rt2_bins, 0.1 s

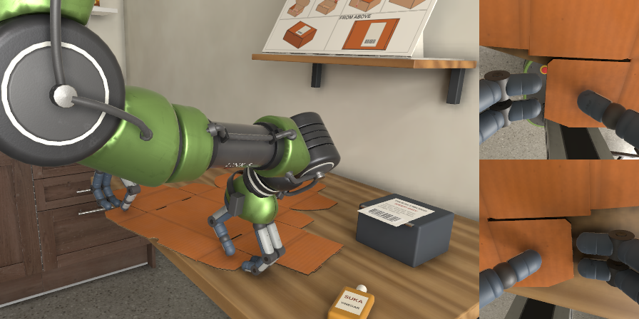R 368 -158 802, -1 16 -99, 1 -99 -16, 27, tips 0 -23 129, 12 22 130, -12 22 130. L 367 170 803, 0 -15 -99, 1 -99 15, 27, tips 0 23 129, 12 -21 131, -12 -21 131. Base. Camera -99 -521 1135, 76 60 -26, 63 -78 3

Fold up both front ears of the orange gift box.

0 128 128 128 128 128 128 200 128 128 128 128 128 128 128 128 128 128 128 128 128 128 128 199 128 128 128 128 128 128 128 128 128 128 128 128
